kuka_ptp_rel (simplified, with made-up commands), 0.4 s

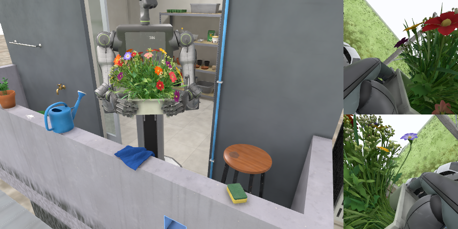R joints 16 -1 117 44 -57 55, 642 -39 1224, 21 97 -10, 98 -21 0, 97, tips 18 -6 148, 24 117 150, 5 100 149, -14 106 145, -32 115 127. L joints 14 5 117 50 -52 55, 641 82 1220, 22 -97 -7, -97 -22 -2, 100, tips 18 10 148, 24 -116 151, 5 -99 150, -15 -103 145, -33 -108 129. Torso joints 916. Camera 1701 44 1665, -90 7 -44, 8 100 0

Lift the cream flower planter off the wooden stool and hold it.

R: GRIP(82.0)
R: SET_thumb({thumb_x 0.5, thumb_y 4.9, thumb_z 0.5})
R: SET_index({index_x -0.1, index_y -2.7, index_z 0.6})
R: SET_middle({middle_x 0.0, middle_y -2.5, middle_z 0.5})
R: SET_ring({ring_x 0.0, ring_y 1.3, ring_z 0.0})
R: SET_little({little_x -0.9, little_y 0.5, little_z 0.1})
L: GRIP(114.2)
L: SET_thumb({thumb_x 0.5, thumb_y 19.1, thumb_z -8.6})
L: SET_index({index_x 1.0, index_y -25.0, index_z -12.8})
L: SET_middle({middle_x -0.1, middle_y -23.1, middle_z -1.8})
L: SET_ring({ring_x -0.1, ring_y -25.7, ring_z -1.8})
L: SET_little({little_x 0.7, little_y -15.5, little_z -7.9})
